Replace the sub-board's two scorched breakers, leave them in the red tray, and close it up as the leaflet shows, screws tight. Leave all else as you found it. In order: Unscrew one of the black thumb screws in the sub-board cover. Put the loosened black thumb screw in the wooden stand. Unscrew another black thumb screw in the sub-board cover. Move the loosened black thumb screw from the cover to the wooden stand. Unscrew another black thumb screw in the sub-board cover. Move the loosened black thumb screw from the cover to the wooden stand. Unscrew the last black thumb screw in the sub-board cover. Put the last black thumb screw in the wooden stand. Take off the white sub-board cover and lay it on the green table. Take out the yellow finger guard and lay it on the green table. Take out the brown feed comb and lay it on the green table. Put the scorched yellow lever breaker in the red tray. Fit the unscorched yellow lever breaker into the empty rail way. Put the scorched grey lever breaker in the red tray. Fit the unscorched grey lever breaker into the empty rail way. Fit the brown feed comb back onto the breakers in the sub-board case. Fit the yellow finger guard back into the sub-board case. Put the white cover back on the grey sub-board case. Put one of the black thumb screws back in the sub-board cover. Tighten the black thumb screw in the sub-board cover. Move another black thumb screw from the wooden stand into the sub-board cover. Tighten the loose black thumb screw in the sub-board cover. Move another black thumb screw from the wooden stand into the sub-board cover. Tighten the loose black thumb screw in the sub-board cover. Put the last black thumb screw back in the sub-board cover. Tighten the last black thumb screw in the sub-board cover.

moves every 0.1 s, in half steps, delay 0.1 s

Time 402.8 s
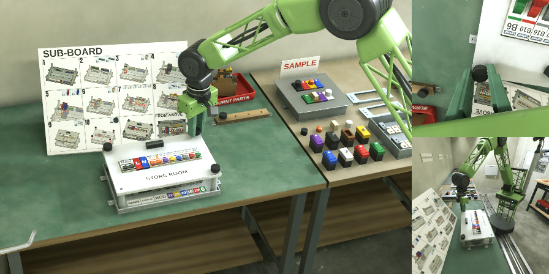C537 R507772604500600500421500439023e586640555

R498500500502578500500
R498500500502578500500
R498500500500578500500
R498500500500580500500
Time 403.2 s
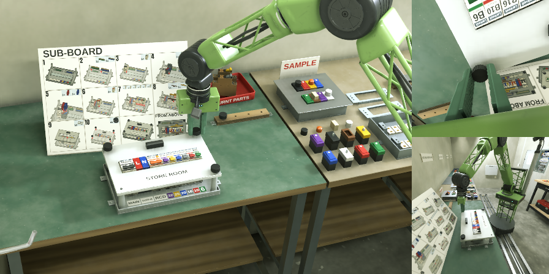C537 R507772605500600500400500495023e586640555

R498500500502580500500
R498500500500578500500
R498500500500578500500
R498500500502580500500
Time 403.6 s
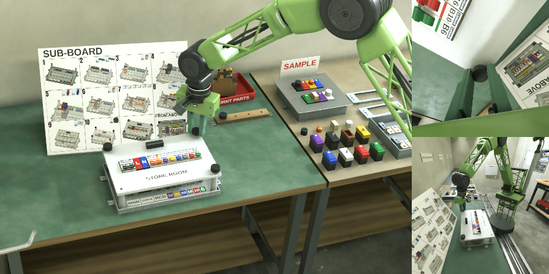C537 R507772604500600500415500553023e586640555

R496500499500580500500
R496500501500578500500
R496500501502578500500
R496500501500580500500
